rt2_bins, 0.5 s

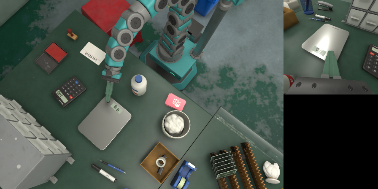R 589 -6 52, 72 32 -62, 41 -91 0, 0. Camera 662 265 1060, -19 -15 -97, -64 77 0

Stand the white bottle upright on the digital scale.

0 111 121 137 128 128 141 128
